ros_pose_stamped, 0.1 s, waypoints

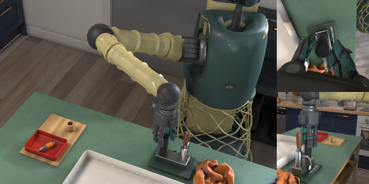R 695 -326 998, 0 0 -100, -64 76 0, 48. Camera 1939 -402 2323, -75 -2 -66, -6 100 4
pose: {position: {x: 0.6952, y: -0.3257, z: 0.9976}, orientation: {x: -0.343, y: 0.939, z: 0.002, w: 0.003}}
gripper: {position: 0.0482}

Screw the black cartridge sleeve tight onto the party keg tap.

pose: {position: {x: 0.6949, y: -0.3249, z: 0.9975}, orientation: {x: -0.539, y: 0.843, z: 0.001, w: 0.004}}
